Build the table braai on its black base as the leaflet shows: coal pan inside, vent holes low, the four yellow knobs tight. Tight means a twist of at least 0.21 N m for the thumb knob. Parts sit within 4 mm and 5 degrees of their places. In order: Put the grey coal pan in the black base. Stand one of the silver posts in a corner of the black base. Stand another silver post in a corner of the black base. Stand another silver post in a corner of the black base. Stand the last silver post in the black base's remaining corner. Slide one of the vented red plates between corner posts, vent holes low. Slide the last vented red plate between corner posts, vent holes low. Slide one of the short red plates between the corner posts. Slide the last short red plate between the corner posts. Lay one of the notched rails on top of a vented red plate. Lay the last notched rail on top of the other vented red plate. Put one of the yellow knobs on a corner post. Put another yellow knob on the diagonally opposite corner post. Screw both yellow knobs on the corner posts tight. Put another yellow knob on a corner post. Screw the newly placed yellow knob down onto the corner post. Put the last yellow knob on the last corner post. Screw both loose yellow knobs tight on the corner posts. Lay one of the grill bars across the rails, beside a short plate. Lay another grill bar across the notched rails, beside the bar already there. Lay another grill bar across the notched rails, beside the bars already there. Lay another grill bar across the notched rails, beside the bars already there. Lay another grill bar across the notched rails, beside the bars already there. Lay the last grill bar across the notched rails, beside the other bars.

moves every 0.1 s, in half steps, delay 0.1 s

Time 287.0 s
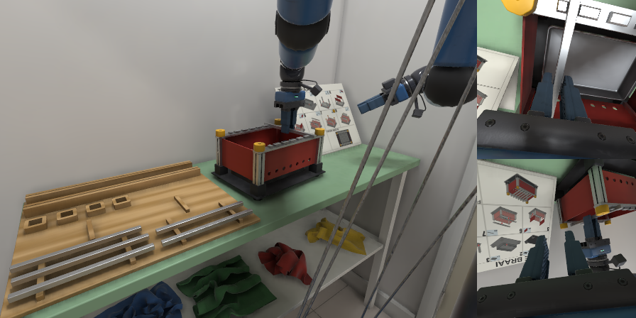C521 R603539469419551528467500405026e608511385 L543557462500600500421500438023e531484384

L499484498
L499458498
L494450492500504500504
L486462480498508501500
R500500500 L475478468498516501500
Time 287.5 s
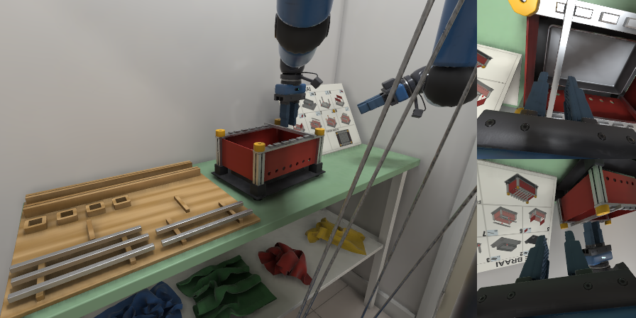C521 R603539469419551528467500405026e608511385 L542551462500600501421500439027e530486382

L463492454500524500500
L452500441500530500500
L447500435498534501500
L446500433498534501500
L446500433500534500500
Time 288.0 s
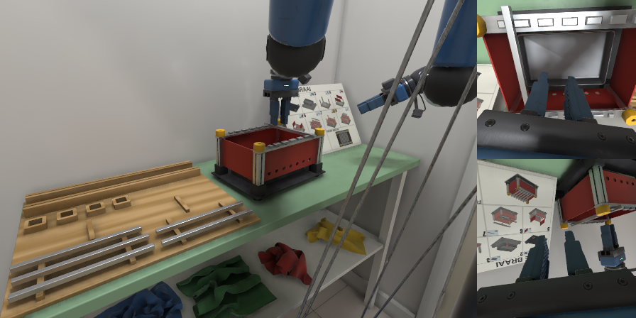C521 R603539469419551528468500405026e608511385 L533547450500600500410500457026e525497369

L446500433500536500500
L448500432498536501500
L449500434498534501500
L447500435498534501500
L447500435498534501500
